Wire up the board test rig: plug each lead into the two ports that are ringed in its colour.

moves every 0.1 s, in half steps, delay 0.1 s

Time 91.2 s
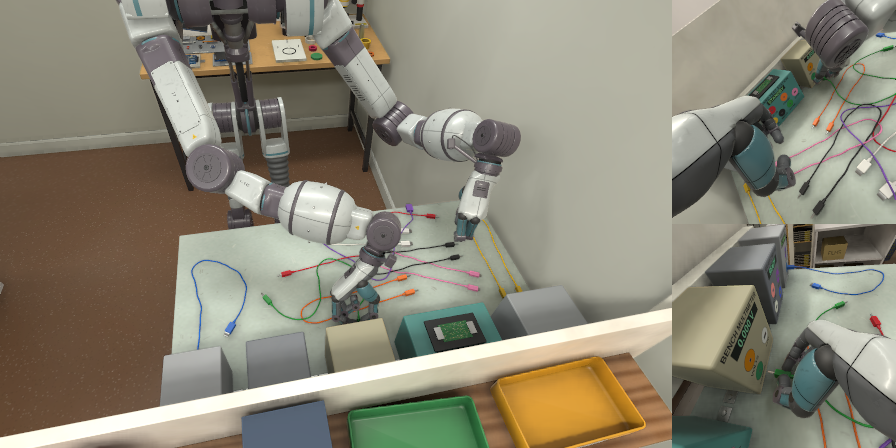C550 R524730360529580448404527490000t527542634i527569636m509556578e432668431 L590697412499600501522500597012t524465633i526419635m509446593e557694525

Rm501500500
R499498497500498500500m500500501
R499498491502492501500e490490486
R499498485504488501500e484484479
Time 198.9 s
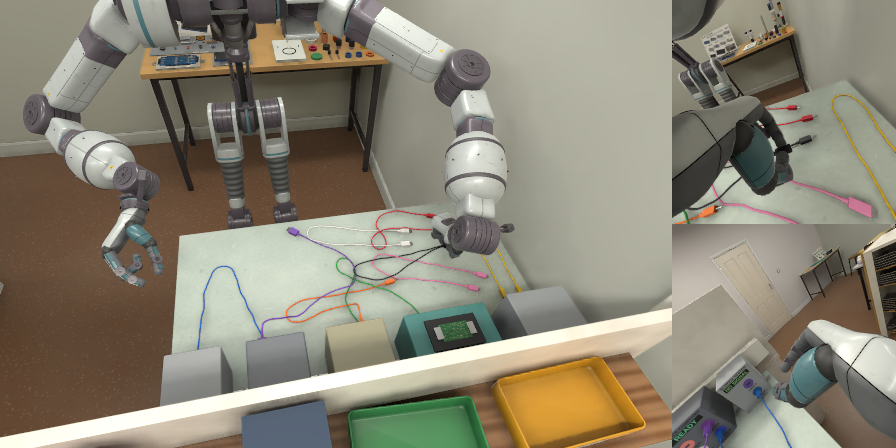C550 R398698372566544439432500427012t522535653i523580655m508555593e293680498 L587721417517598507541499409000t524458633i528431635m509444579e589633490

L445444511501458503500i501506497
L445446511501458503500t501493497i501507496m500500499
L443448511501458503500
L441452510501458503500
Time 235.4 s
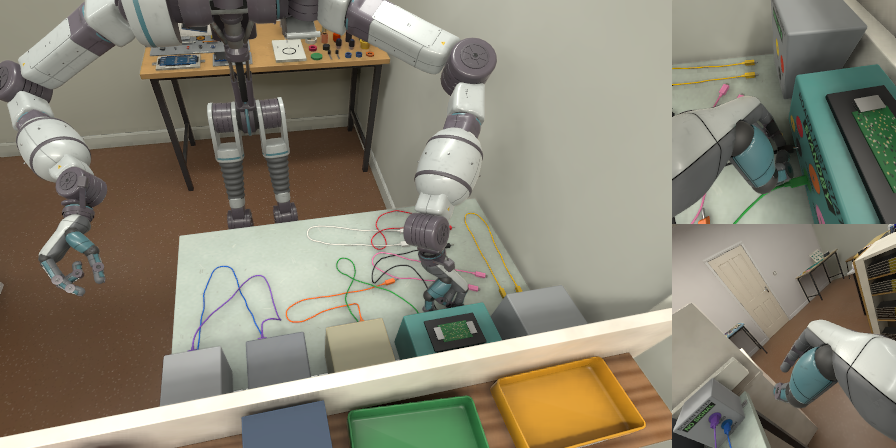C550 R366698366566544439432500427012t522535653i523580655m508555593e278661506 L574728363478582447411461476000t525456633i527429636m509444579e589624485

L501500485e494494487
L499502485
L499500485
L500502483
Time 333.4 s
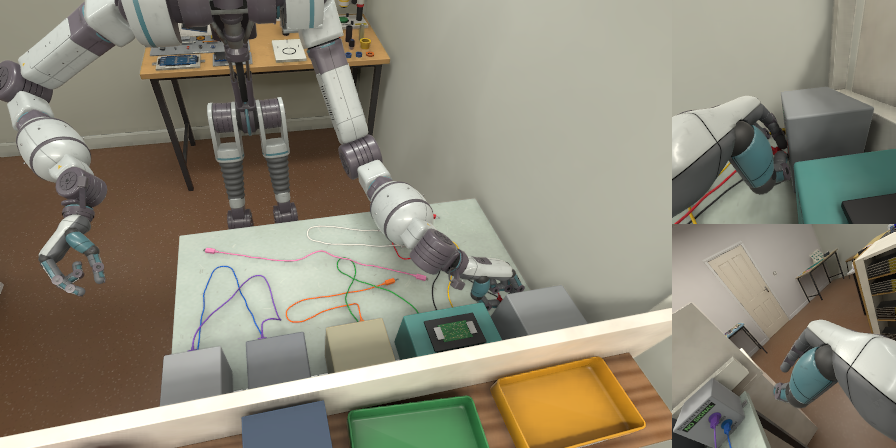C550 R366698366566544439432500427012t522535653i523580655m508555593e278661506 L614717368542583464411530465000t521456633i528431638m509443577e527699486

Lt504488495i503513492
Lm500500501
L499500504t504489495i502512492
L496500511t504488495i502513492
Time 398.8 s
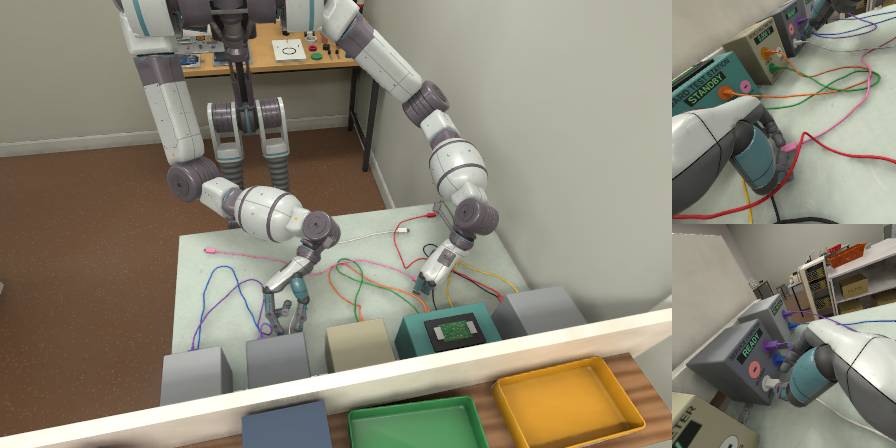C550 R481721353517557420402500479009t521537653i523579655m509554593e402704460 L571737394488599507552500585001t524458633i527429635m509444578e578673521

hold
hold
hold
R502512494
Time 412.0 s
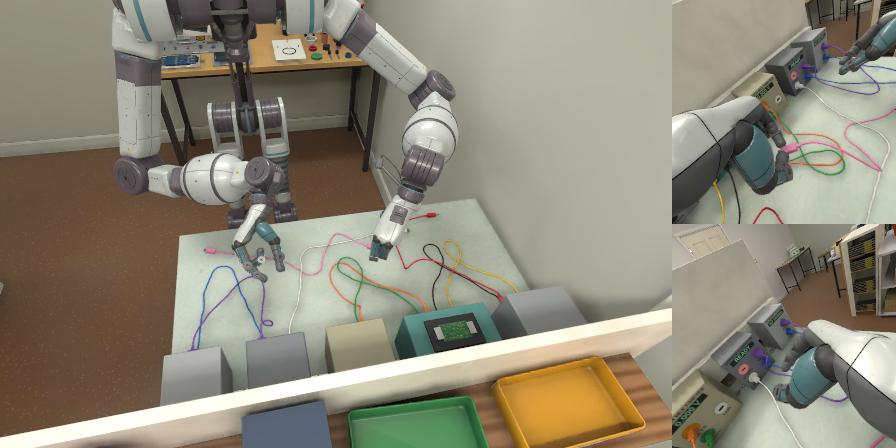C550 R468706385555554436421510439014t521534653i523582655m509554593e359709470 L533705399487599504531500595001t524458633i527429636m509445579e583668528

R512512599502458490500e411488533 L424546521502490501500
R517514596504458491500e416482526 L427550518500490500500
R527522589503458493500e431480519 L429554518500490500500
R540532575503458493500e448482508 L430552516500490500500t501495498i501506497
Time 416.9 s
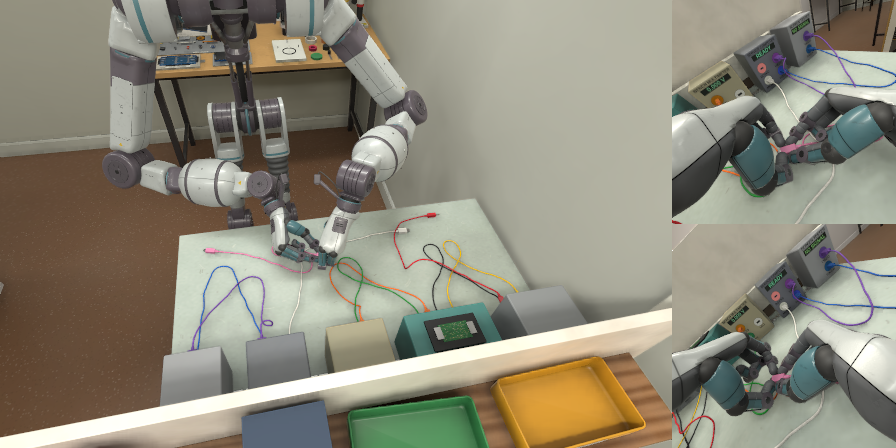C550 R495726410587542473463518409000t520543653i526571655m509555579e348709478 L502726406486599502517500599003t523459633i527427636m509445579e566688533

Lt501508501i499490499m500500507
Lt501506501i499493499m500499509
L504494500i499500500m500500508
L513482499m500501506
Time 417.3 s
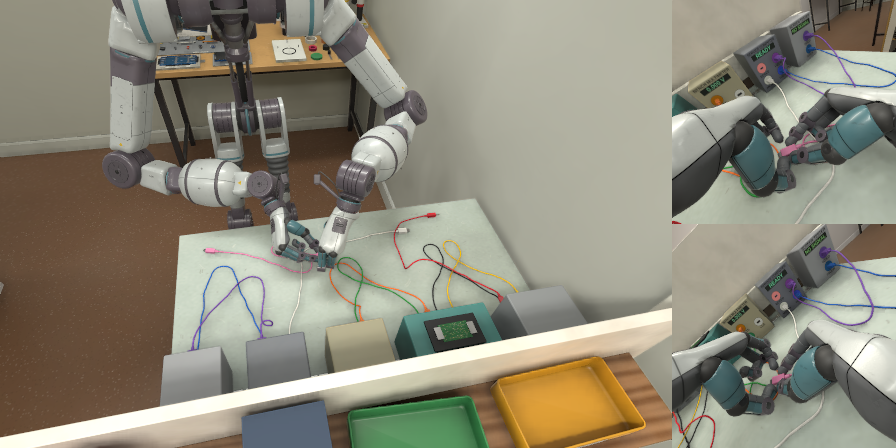C550 R495726410587542473463518409000t518543653i526570655m509555579e348709478 L502726406486599502517500599016t524468633i526417635m509445587e566688533

R497496497 L527468495t501500500i500503500m500501504
R488490491t507522493m500501499 L541458494t499497500i500502500m500500502
R480484480500506500500 L557454496t499495500
R479480464500516500500 L572452497t499495500m500500501
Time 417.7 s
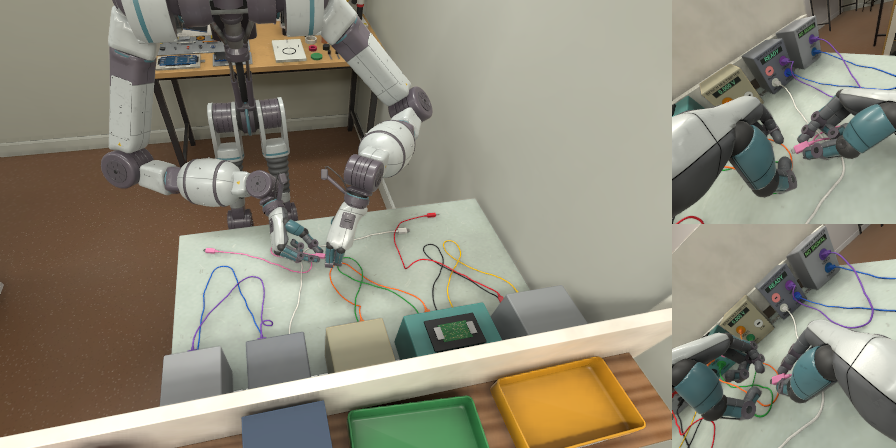C550 R493725409587542473463518409000t519543653i526570655m509555579e347708477 L508720405486599502517500599014t525468633i526420635m509446592e569684532

R481480454500526500500e529510502 L584454497
R484480447501532503500 L592456498
R485482443501538503500 L597460498
R487482444501540503500 L599460499
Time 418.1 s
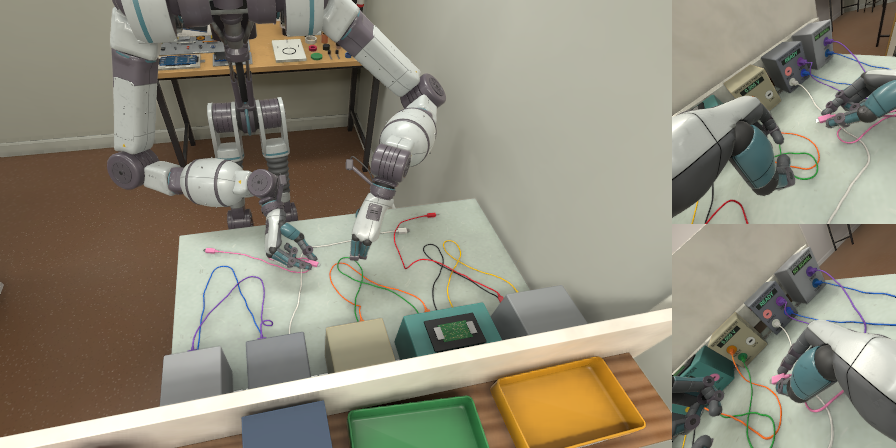C550 R489721399580542458447518417000t519543653i527570655m509556578e351710477 L525711405486599502517500599010t524464633i526420635m509446593e578674535

R489482445501540503500e575516505 L596462500
R489482445501540503500t507523492e577512495 L594462501
R488482442502540501500e582508492 L587464501
R489484443504540501500e584506493 L579470500
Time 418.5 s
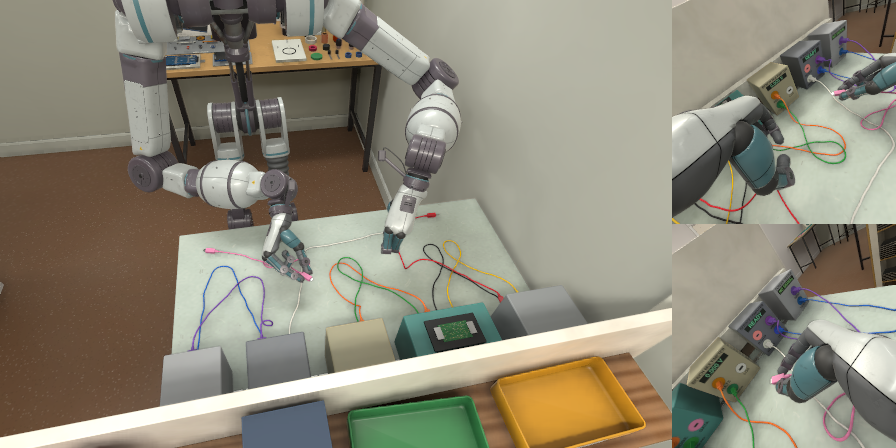C550 R486717387566544439427518434000t520543653i527570655m509556578e365713478 L544703405486599502517500599010t524463633i526420635m509446593e586663539

R488480440502540501500t504523492e588500488 L565472499
R490482441502540501500e587496484 L549480499
R490486441502540501500e589492480 L534486500
R491484439501540503500e591486474 L520492499
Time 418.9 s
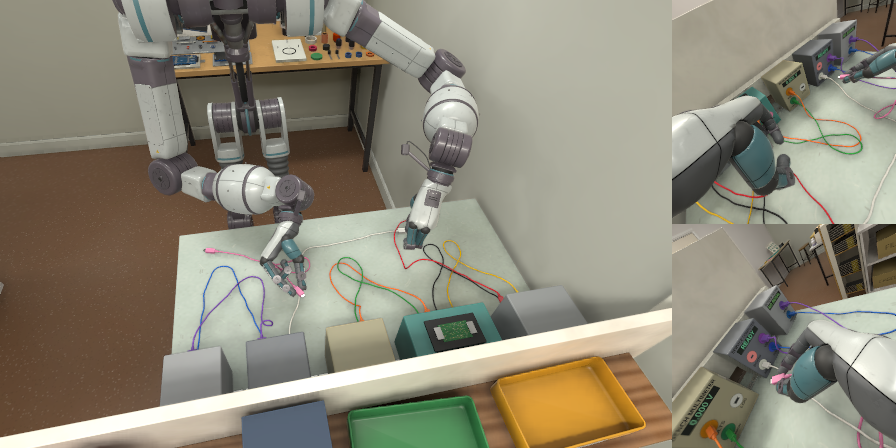C550 R483714375548545425412519456000t519543653i527570655m509556578e381713476 L556698405486599502517500599010t524463633i526420635m509446593e590657541

R493490438504540501500e590480470
R496492437504540501500e589472461
R502500437502538501500e574462440
R505508440502534501500e554452420
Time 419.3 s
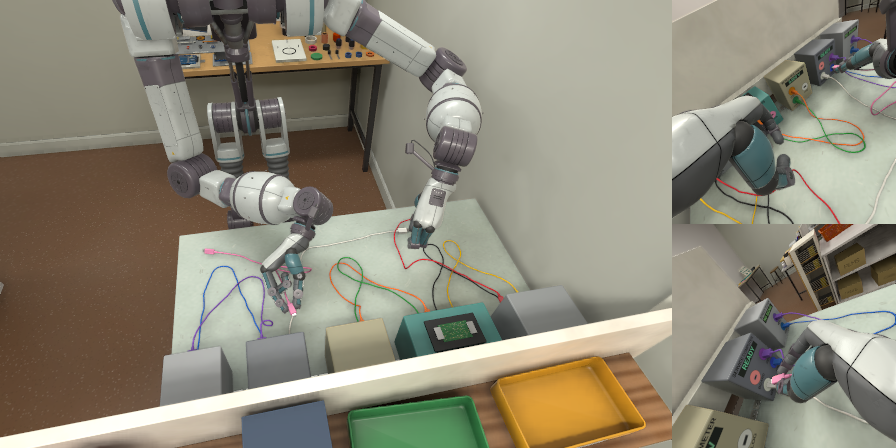C550 R481712362526547415404519481000t519543653i527570655m509556578e398710470 L558697405486599502517500599010t524463633i526420635m509446593e590655541

R506512445502524501500e532450416
R506512455503512499500e513458432
R504512472e500472455
R501510485e496488477
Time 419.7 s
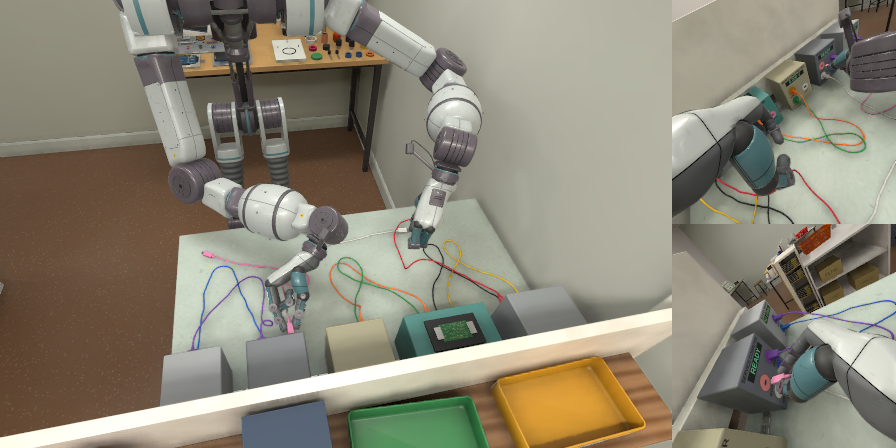C550 R481714351513547413402519496000t519543653i527570655m509556578e405701455 L558697405486599502517500599010t524463633i526420635m509446593e590655541

hold
hold
hold
hold
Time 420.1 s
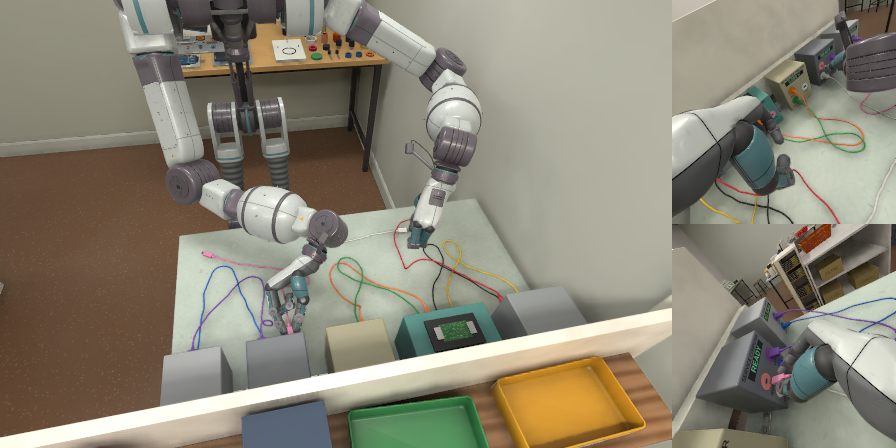C550 R481715350513547413402519495000t519543653i527570655m509556578e405699453 L558697405486599502517500599010t524463633i526420635m509446593e590656541

hold
R502500494501510496500e514486486
R504500489505516493500e523474472
R506498485505514493500e518472468
R504502491503506497500e505482476
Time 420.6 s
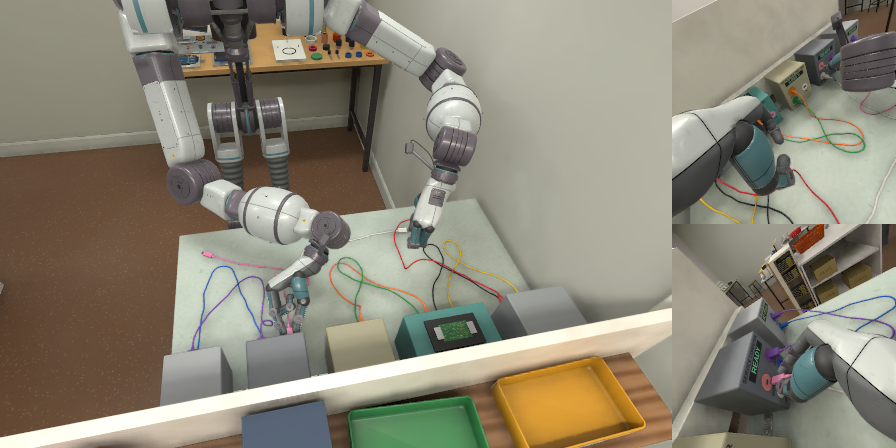C550 R482715349510548413402522501000t519543653i527570655m509556578e407697450 L558697405486599502517500599010t524463633i526420635m509446593e590655541

R501500492e498490482
R501498492e498492489
hold
R503498493
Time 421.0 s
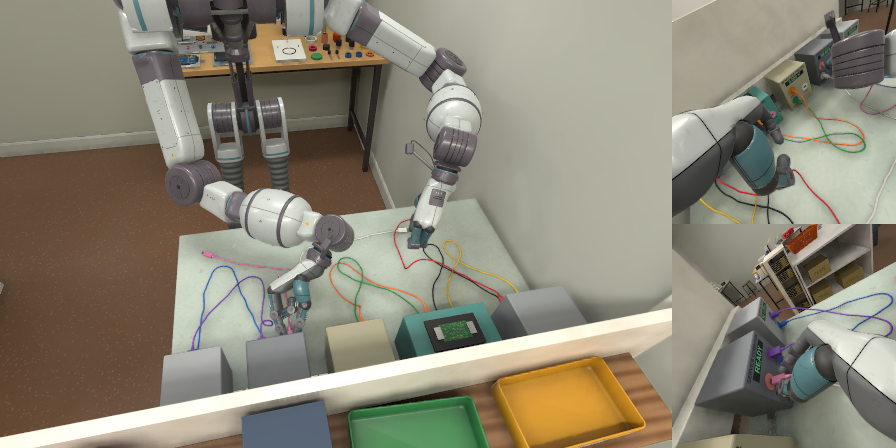C550 R482715348508549413403523504000t518544653i526570655m509556578e408694446 L558697405486599502517500599010t524463633i526420635m509446593e590656541

hold
R502500494
hold
hold
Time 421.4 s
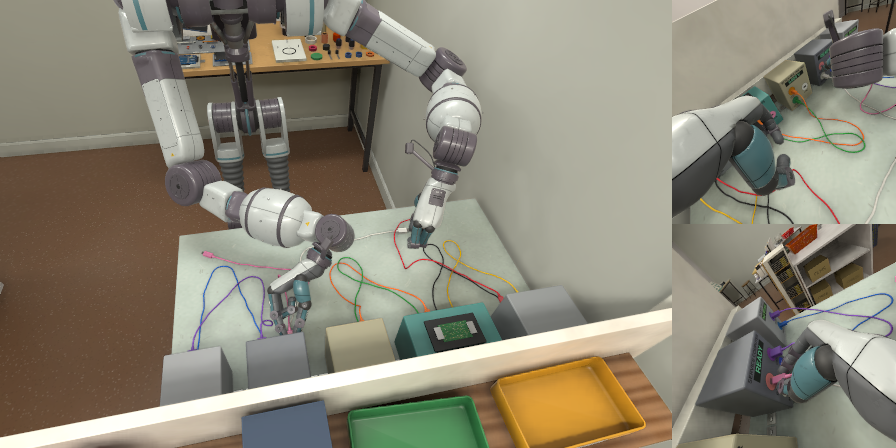C550 R482715348508549413403523504000t518544653i526571655m509556578e408694446 L558697405486599502517500599010t524463633i526420635m509446593e590655541

R502502494488500493500t506523492i502475490e515528546
R501504496476500485500t506524492e536554599
R503510499470500482500e560562636
R501502496471502485500e581546643
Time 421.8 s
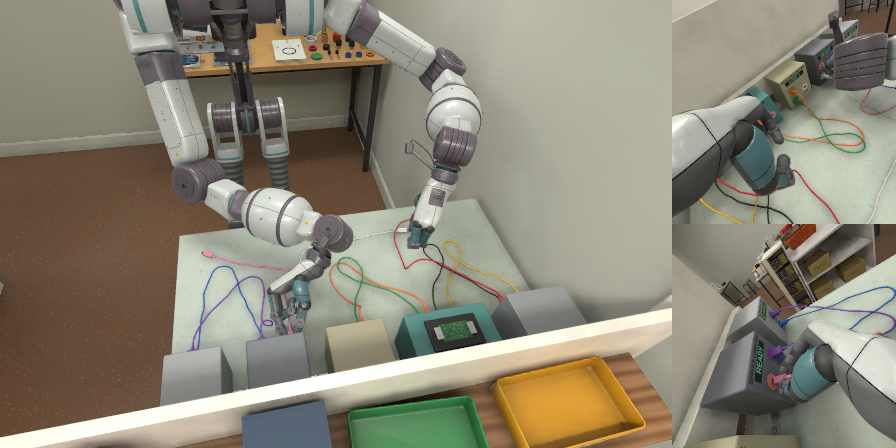C550 R482715347510543410404528503000t516544653i524571655m509556578e411699455 L558697405486599502517500599010t524463633i526420635m509446593e590656541

R502502494477502487500e589524627
R504504491485502490500e581506597
R504500489490500492500e554494554
R503502486496500494500e530492522
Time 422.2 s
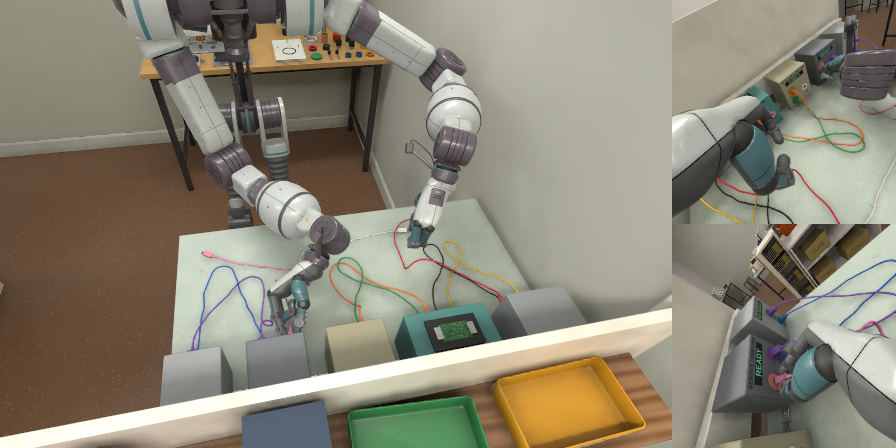C550 R483715347513529405407537499000t515546652i525572656m509556578e427705479 L558697405486599502517500599010t524463633i526420635m509446593e590655541

R503498486498500493500e516492504
R503500486500500494500e513494500
R505500487499500497500e506496496
R505500487497500503500
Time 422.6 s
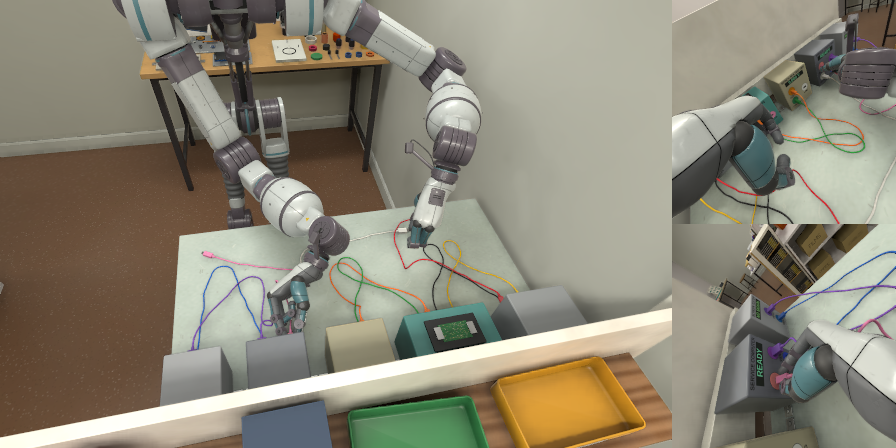C550 R483715346514527405409542499000t514546652i525571656m509556578e431704483 L558697405486599502517500599010t524463633i526420635m509446593e590655541

hold
hold
R502498484500498500500t510526491i505470487
R501496479t511530488i506466484e494496481
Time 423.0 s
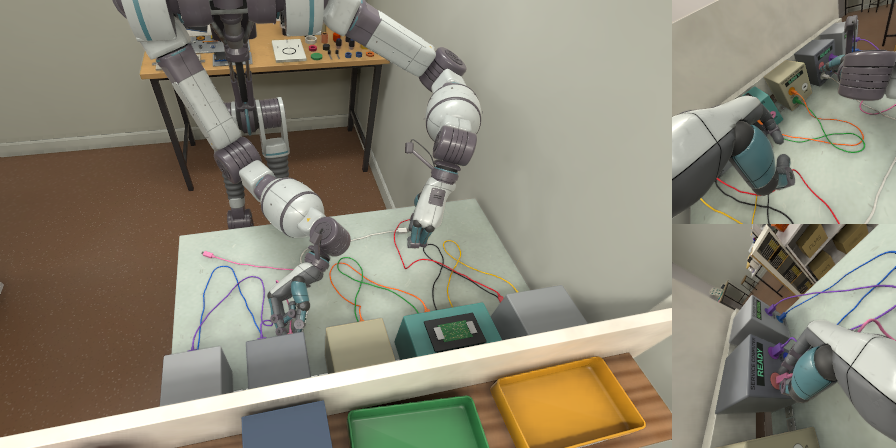C550 R483715346513527404408540499000t514546652i525572656m509556578e431704483 L558697405486599502517500599010t524463633i526420635m509446593e590655541

R503494480t511530488i506465484e493496478
R504496482t512530488e494496481
R504498482
R502500484
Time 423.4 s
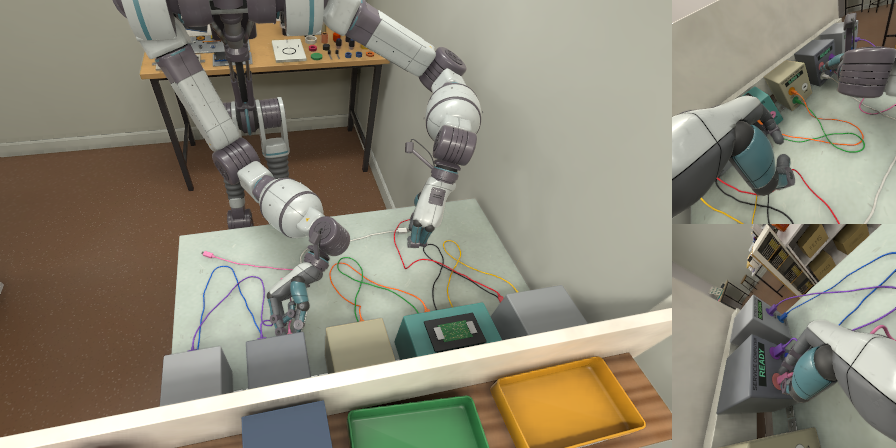C550 R483714345513527405408540499000t512548651i525572656m509556578e430704481 L558697406486599502517500599010t524463633i526420635m509446593e590655541

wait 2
R502500488
R501500492
R500500494
R501500498e491502495
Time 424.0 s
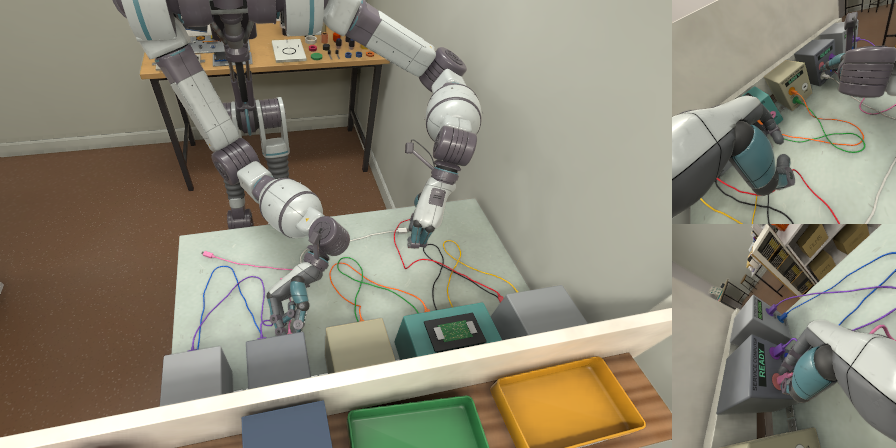C550 R483714345513527405409540499000t512547651i525571656m509556578e430704481 L558697405486599502517500599010t524463633i526420635m509446593e590655541

R500500500
hold
Rt511521493i504475489m500499503
Rt510504499i501493496m500498509
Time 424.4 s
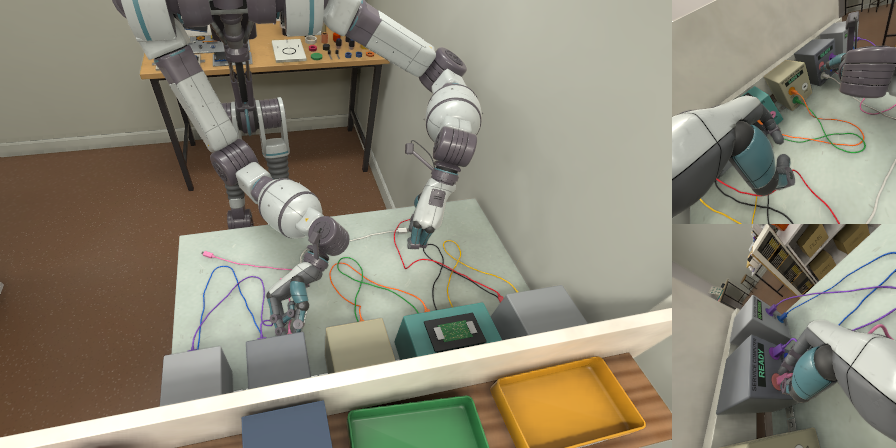C550 R482714346513527405409540499000t512547652i525571656m509556578e429704481 L558697405486599502517500599010t524463633i526420635m509446593e590655541

Rt509492501i499506499m500500510
Rt508490501i496508499m500502510
Rt508490501i497508499m499501510
R500500500t503495501i497505500m499500509
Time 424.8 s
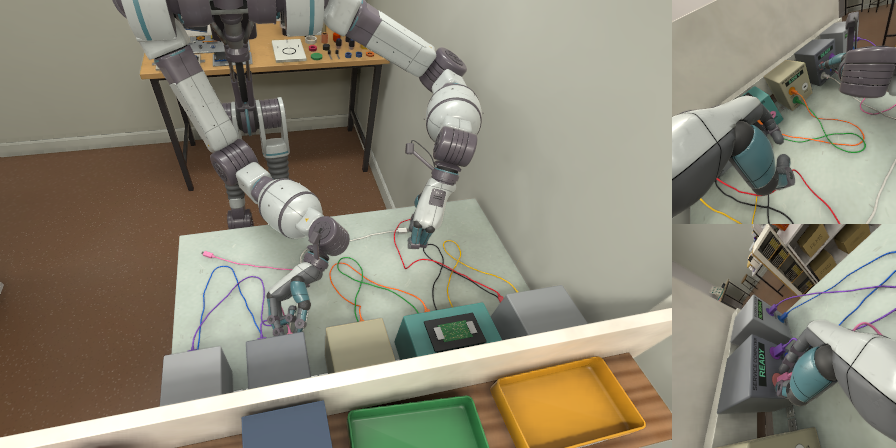C550 R483714345513527405408540498007t521539653i525577655m509556590e429704481 L558697405486599502517500599010t524463633i526420635m509446593e590655541

Rt500499500i499501500
Rm500500503
Rt498501500m500500501
hold
Rm500499500
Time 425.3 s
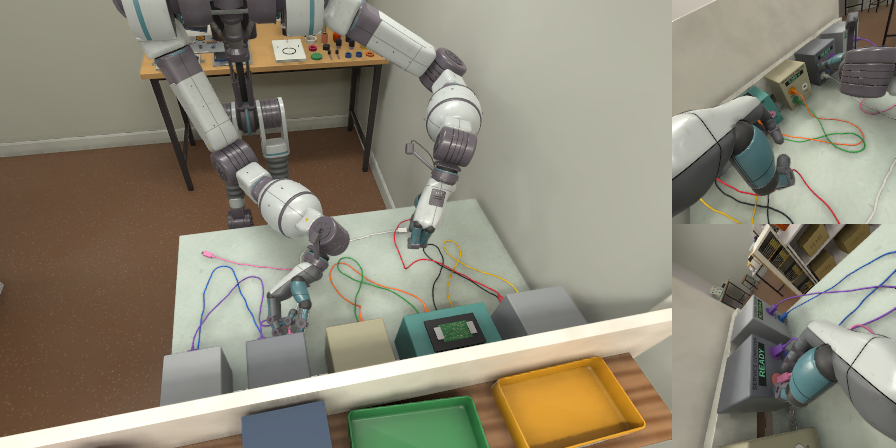C550 R483714345513527405408540498010t521537653i523579655m508554597e429704481 L558697405486599502517500599010t524463633i526420635m509446593e590655541

Rm500499499
hold
R498492506t500496500i499504500e490504498
R496480518m500500499e476510495
R493468530m501500498e464514493
R493462536m500500498e460514492
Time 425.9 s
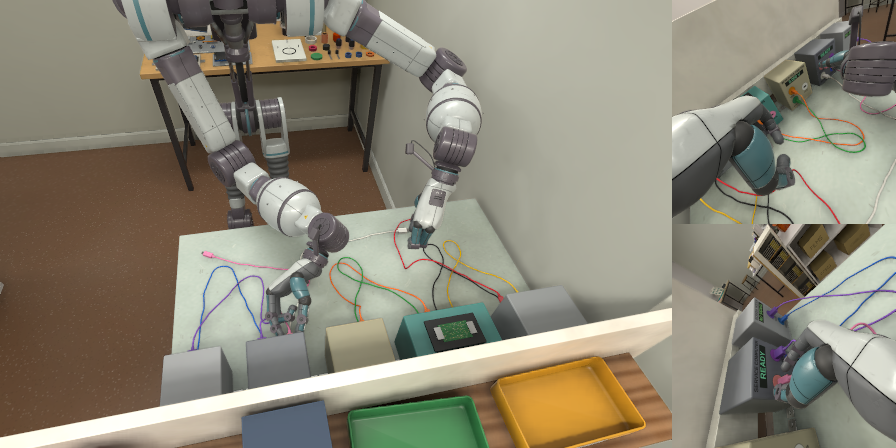C550 R482712348513527405408540498014t521534653i523582655m508554596e427705480 L558697405486599502517500599010t524463633i526420635m509446593e590655541

R494460534i500501500e461510485
R495466530m500501499e461506479
R495478519e466502477
R498488510e474500478
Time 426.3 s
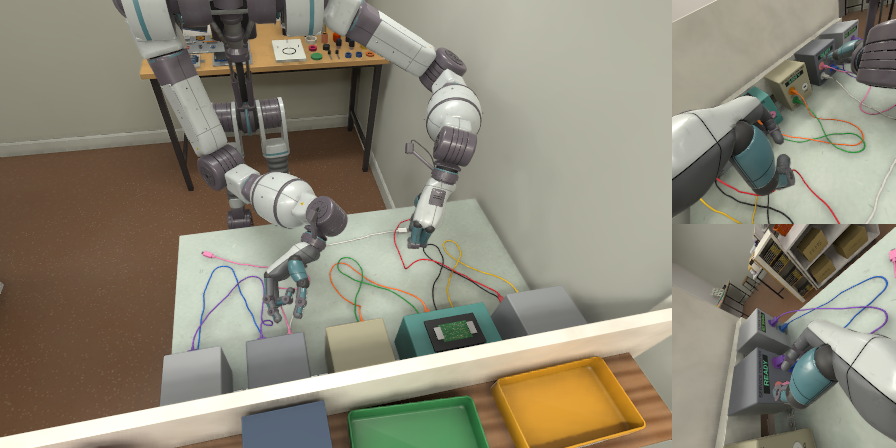C550 R481704354514527405408540498015t521533653i523583655m509554594e419707478 L558697405486599502517500599010t524463633i526420635m509446593e590655541

Re485498482
hold
hold
hold
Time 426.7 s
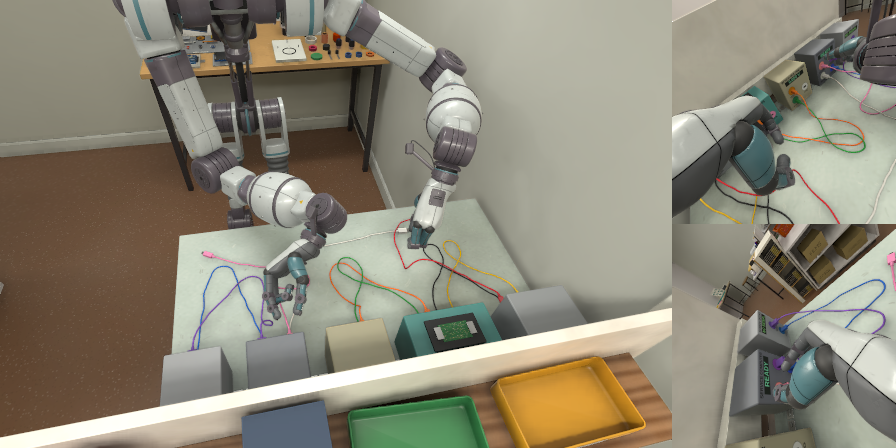C550 R481703355513527405408540498016t521533653i523583655m509555593e415707474 L558697405486599502517500599010t524463633i526420635m509446593e590655541

hold
R496500499
R493502497500498500500
R484506496499496502500
R474508495501494503500
R463510495502492505500e458512499
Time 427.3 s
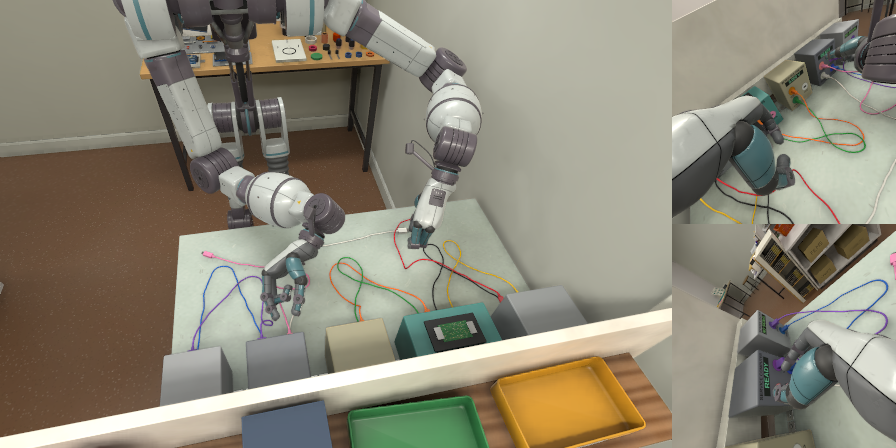C550 R479704355515527405408540497016t521533653i523583655m509555593e414708475 L558697405486599502517500599010t524463633i526420635m509446593e590655541

R455512494502492505500e445514499
R452512493502490507500e436516500
R445512492502486507500e428516503
R438510494501484509500e419514506
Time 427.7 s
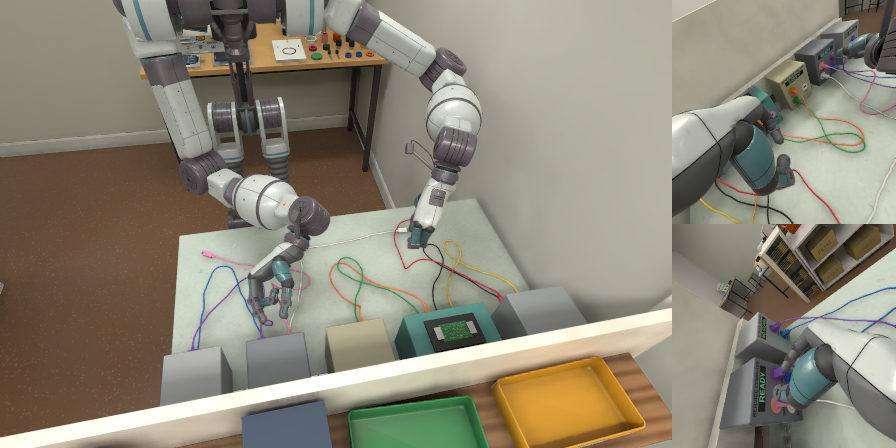C550 R471706354519529406407537492016t521533653i523583655m509555593e404711475 L558697405486599502517500599010t524463633i526420635m509446593e590656541

R434510499501482509500e411512509
R433508503503482510500e405510509
R433504507502480511500e400508510
R434498510501478513500e396504510
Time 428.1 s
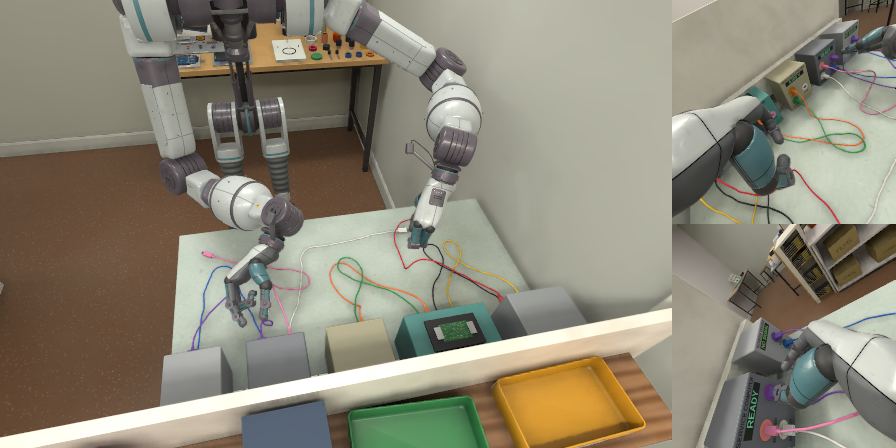C550 R459709353528532409407531482016t521533653i523583655m509555593e386713476 L558697405486599502517500599010t524463633i526420635m509446593e590655541

R436494512500476513500e393500513
R437492519500474513500e390494514
R442488525499474515500e389488516
R448486530501474515500
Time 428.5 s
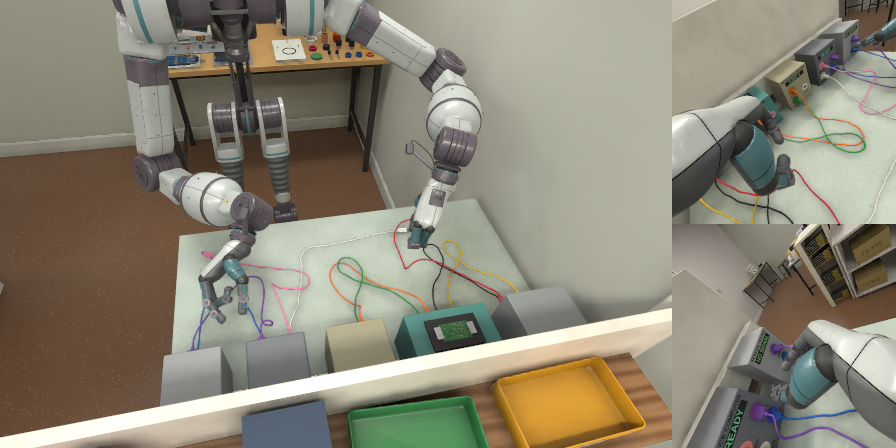C550 R446708356540535415408523467016t521533653i523583655m509555593e365713479 L558697405486599502517500599010t524463633i526420635m509446593e590656541

R454484532499474515500
R459482536499472515500
R464480538499474515500
R471478538499474515500
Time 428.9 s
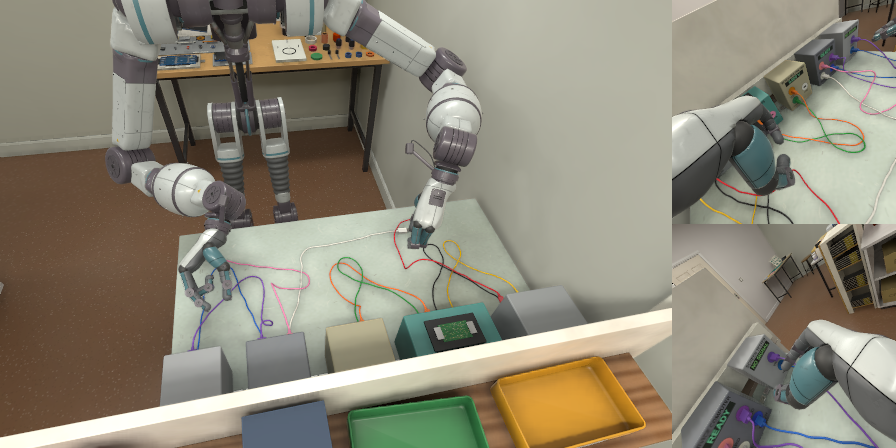C550 R437705363551540423414513450016t521533653i523583655m509555593e344709482 L558697405486599502517500599010t524463633i526420635m509446593e590655541

R475480540500476513500
R479480539500478513500
R484482537498480510500
R488484532499482508500
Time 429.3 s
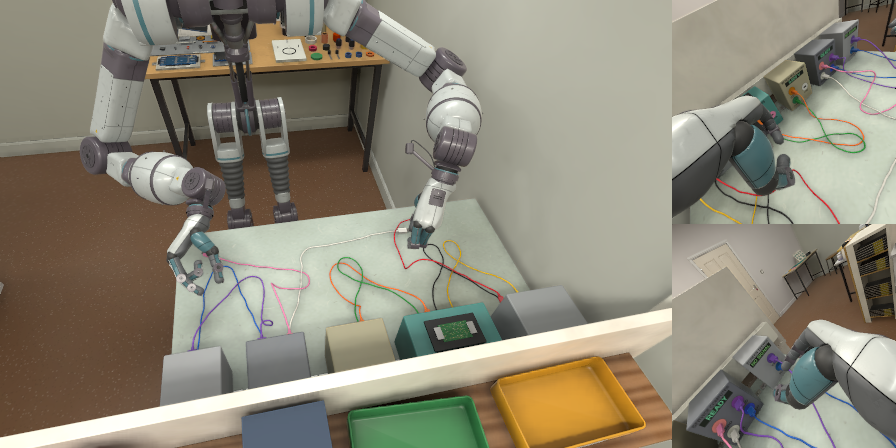C550 R432701371559544432423505437016t521533653i523583655m509555593e328703485 L558697405486599502517500599010t524463633i526420635m509446593e590655541

R489486528500484506500
R493490525500488506500
R496494518500492504500
R498496510499494502500
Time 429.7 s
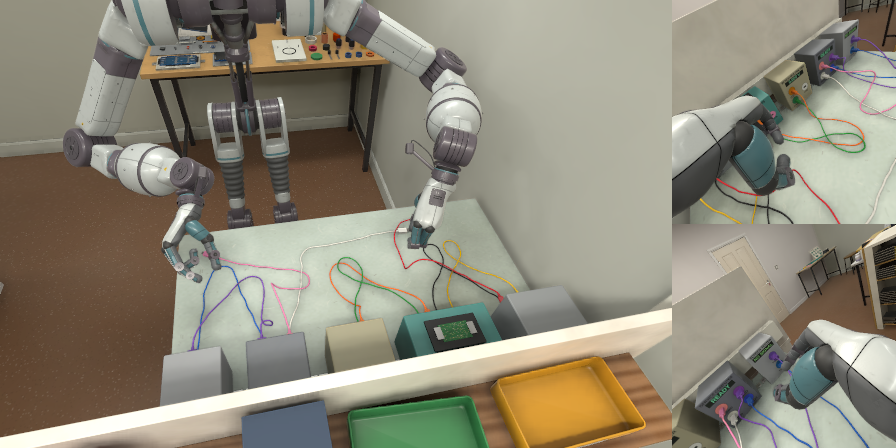C550 R430698378563547439430501429016t521533653i523583655m509555593e318698486 L558697405486599502517500599010t524463633i526420635m509446593e590655541

hold
hold
R500500500
hold
hold
